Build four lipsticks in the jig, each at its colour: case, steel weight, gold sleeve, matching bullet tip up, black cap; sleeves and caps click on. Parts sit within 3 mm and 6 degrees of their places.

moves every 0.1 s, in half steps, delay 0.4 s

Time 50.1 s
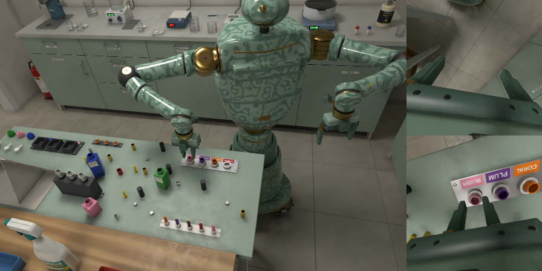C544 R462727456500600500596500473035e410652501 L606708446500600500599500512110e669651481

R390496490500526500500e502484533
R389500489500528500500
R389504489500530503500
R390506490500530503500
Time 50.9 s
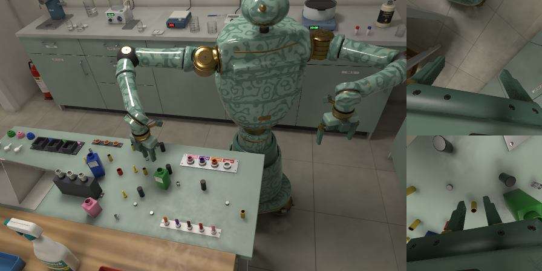C544 R422721450501600500583499444035e410638516 L606708446500600500599500512110e669651481

R417524493501518502500
R442526493501512502500
R469524496500508503500
R489516498
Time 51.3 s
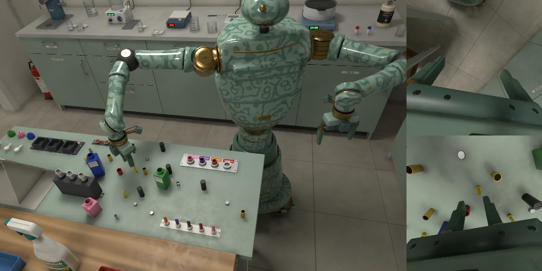C544 R397723447501600500569499427035e409640514 L606708446500600500599500511110e669651481

hold
R500500500500500500500
hold
hold
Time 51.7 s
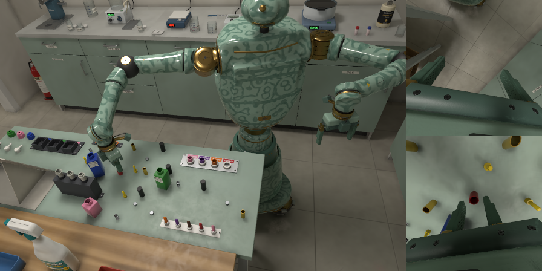C544 R387728446500600500562500422035e409645509 L606708446500600500599500511110e669651481

R503516500
R503532500
R503530500
R500514500500500500480
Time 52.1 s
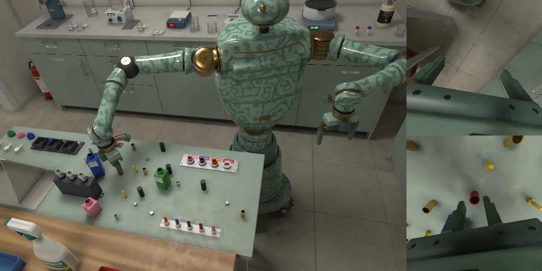C544 R386729446500600500562500422035e409645509 L606708446500600500599500512110e669651481

R500504500
R501502502
hold
hold
